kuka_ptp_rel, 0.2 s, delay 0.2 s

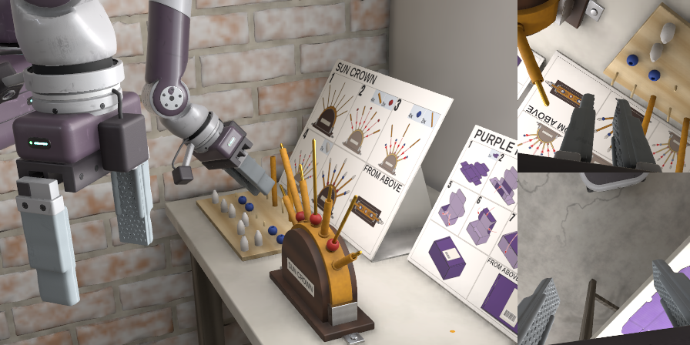R joints -17 20 18 126 0 16 17, 334 -104 1074, 0 0 -100, 0 100 0, 94. L joints 83 49 53 92 -37 -51 15, 207 514 893, 52 39 -76, -81 50 -30, 21. Torso joints 873. Base. Camera 653 -516 1317, -37 86 -34, 92 38 -5

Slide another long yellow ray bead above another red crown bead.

L: PTP_REL {A1 -3.29, A2 3.88, A3 -1.82, A4 -6.09, A5 12.08, A6 3.44, A7 -5.10}
